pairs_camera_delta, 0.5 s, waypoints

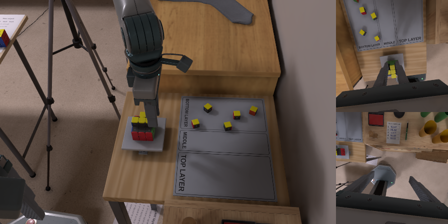R -191 186 386, 5 64 77, -17 76 -62, 128. L -37 13 827, 5 64 77, -9 77 -63, 26. Base. Camera 1603, -5 -64 -77

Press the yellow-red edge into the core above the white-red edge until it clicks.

R: position x=+0 y=+0 z=+0 rotation rx=+0.0 ry=+0.1 rz=-0.1 | L: position x=+153 y=-28 z=+37 rotation rx=-0.2 ry=-2.1 rz=-2.6 | base forward=+0 left=+0 turn_left=+0.0
